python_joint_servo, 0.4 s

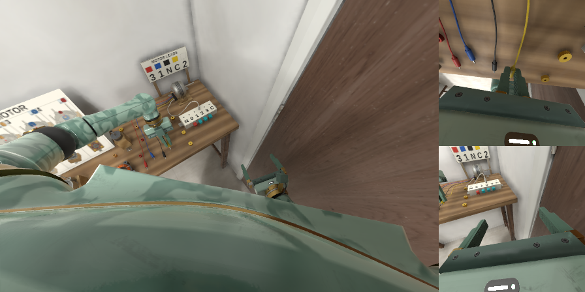R joints -37 -2 -10 119 56 -23 114, 311 -98 131, 84 42 -34, 49 -86 15, 110. L joints 33 47 -55 78 105 -97 -93, 362 320 43, -29 -23 -93, 62 -78 1, 10. Torso joints 457. Base. Camera 93 12 673, 43 9 -90, 19 -98 0
right.servo_j([-0.644, -0.027, -0.177, 2.079, 0.970, -0.409, 1.998])
right.gripper.move(0.110)
left.servo_j([0.585, 0.824, -0.955, 1.353, 1.836, -1.694, -1.625])
left.gripper.move(0.010)
torso.move(0.457)
base.move(0.000, 0.000, 0.000)

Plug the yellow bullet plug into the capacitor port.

left.servo_j([0.636, 0.883, -0.962, 1.615, 1.600, -1.658, -1.435])
left.gripper.move(0.000)
